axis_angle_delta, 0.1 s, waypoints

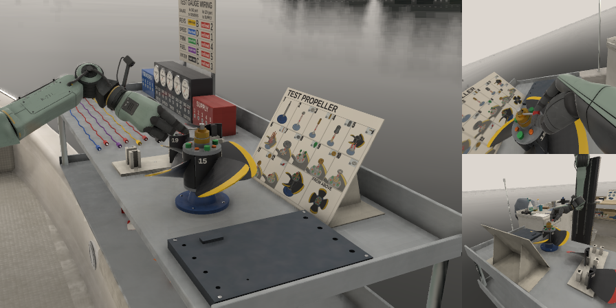R 593 -14 1098, 82 -1 -58, -1 -100 0, 0, tips 19 43 148, 22 69 150, 8 54 76, -14 52 68. Base. Camera 149 -1184 1466, 43 84 -33, 89 -45 1

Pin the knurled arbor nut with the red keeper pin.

position: 0.1 -0.1 0.0; rotation: -0.58 0.47 0.67 0.8; thumb: 0.4 1.6 -0.5; index: 0.3 -1.7 -0.6; middle: 0.0 0.0 0.0; ring: 0.0 0.0 0.0
base: 0.0 0.0 0.0
